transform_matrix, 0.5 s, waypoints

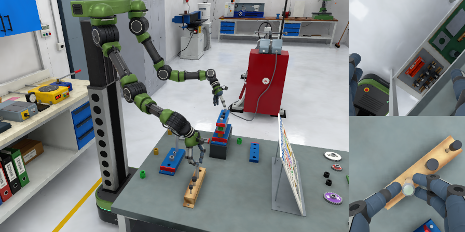R 705 -520 995, 29 -19 -94, -55 -83 0, 16, tips 0 -17 144, 12 17 146, -12 17 146. L 692 224 980, 24 -3 -97, 58 -80 17, 126, tips 0 75 145, 12 -74 147, -12 -74 147. Base. Camera 943 -1575 1760, -29 85 -43, 95 31 -1
right matrix: 0.781 -0.555 0.287 0.705 -0.520 -0.832 -0.193 -0.520 0.346 0.002 -0.938 0.995; gripper: 0.016; thumb: 0.000 -0.017 0.144; index: 0.012 0.017 0.146; middle: -0.012 0.017 0.146
left matrix: 0.781 0.578 0.236 0.692 0.600 -0.799 -0.031 0.224 0.171 0.166 -0.971 0.980; gripper: 0.126; thumb: 0.000 0.075 0.145; index: 0.012 -0.074 0.147; middle: -0.012 -0.074 0.147
base: 0.000 0.000 0.000

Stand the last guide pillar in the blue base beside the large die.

right matrix: 0.781 -0.555 0.288 0.705 -0.520 -0.832 -0.193 -0.519 0.346 0.001 -0.938 0.996; gripper: 0.017; thumb: 0.000 -0.016 0.145; index: 0.012 0.015 0.147; middle: -0.012 0.014 0.147
left matrix: 0.782 0.578 0.235 0.692 0.600 -0.799 -0.032 0.224 0.169 0.166 -0.971 0.980
